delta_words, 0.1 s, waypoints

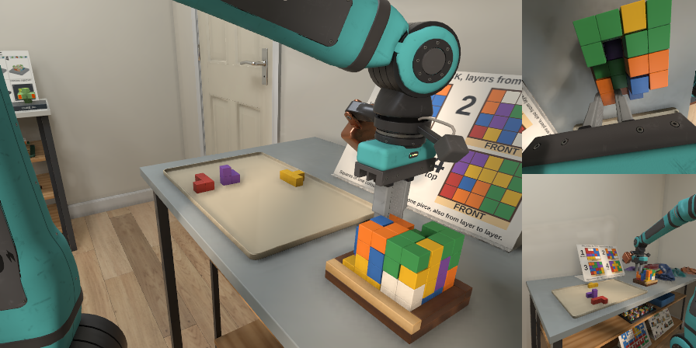R 185 243 451, 0 100 0, -85 0 -53, 21. Camera 321, 0 35 94, 100 0 0

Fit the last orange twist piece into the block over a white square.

R right 1 down 5 cw 1 close 21
